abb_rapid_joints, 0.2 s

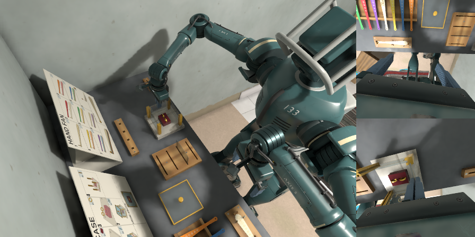R joints 90 65 -102 103 -93 78 27, 441 -335 867, 1 0 -100, 20 -98 0, 2. L joints 116 52 -87 129 117 -97 80, 307 173 1070, 0 0 -100, 0 -100 0, 110. Torso joints 366. Base. Camera 622 386 1768, -22 -55 -81, -95 32 4
T_ROB_R: MoveAbsJ [89.9,65.2,-102.0,103.5,-93.2,78.0,27.2], vmax, fine, tool0;
T_ROB_R: g_MoveTo 1.9;
T_ROB_L: MoveAbsJ [115.5,51.9,-87.2,129.3,116.9,-97.3,79.6], vmax, fine, tool0;
T_ROB_L: g_MoveTo 110.0;
Set_torso [365.7];
Set_base [0.0,0.0,0.0];

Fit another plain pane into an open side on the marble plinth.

T_ROB_R: MoveAbsJ [89.8,65.2,-102.0,103.5,-93.3,77.9,27.3], vmax, fine, tool0;
T_ROB_R: g_MoveTo 14.2;
